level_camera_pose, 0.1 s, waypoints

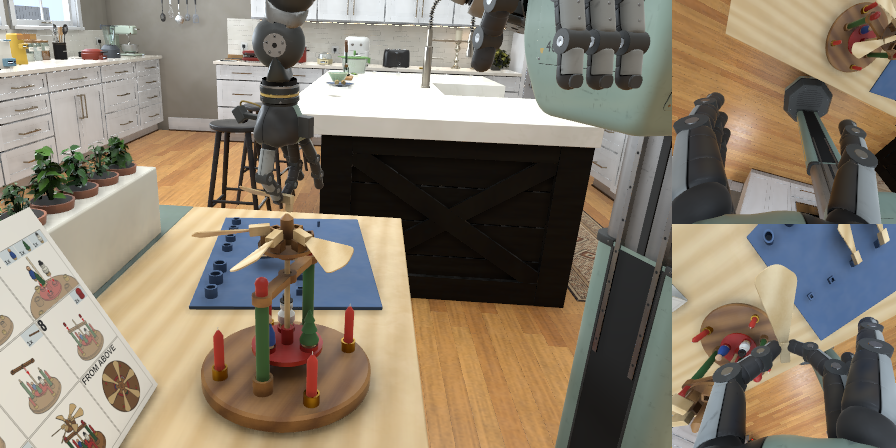R -80 251 846, 1 100 9, 50 -8 86, 5, tips 0 -12 144, 23 87 141, 0 11 146, -23 78 145. L 153 14 436, 0 100 0, -27 0 96, 126, tips 0 76 145, 23 -74 147, 0 -74 147, -23 -74 147. Base. Camera 493, 1 34 94, 100 -3 0
R480563462501600509550492586005t500500500i500500500m500500500r500500500 L538504359500600500473500596126t500500500i500500500m500500500r500500500 B500500500

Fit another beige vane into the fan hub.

R479557448502600509563491577000t500526484i500501500m500459472
